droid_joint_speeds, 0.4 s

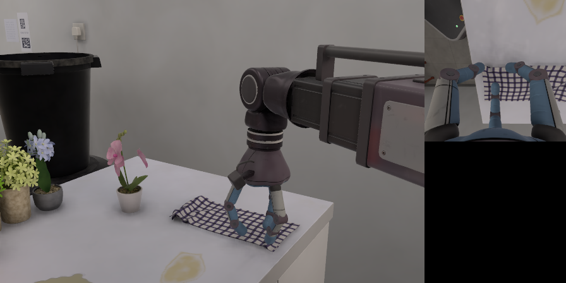R joints -16 50 50 2 -91 1, 560 160 1014, -3 3 -100, 97 26 -2, 43, tips 0 -30 146, 25 15 147, -26 15 147. Torso joints 780. Camera -77 369 1367, 94 -18 -28, -19 -98 0

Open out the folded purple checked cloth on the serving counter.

[0.00, 0.000, 0.000, 0.00, 0.00, 0.00, 0.69, 0.000, 0.000, 0.000, 0.000, 0.000, 0.000, 0.000, 0.000, 0.000, -0.018]
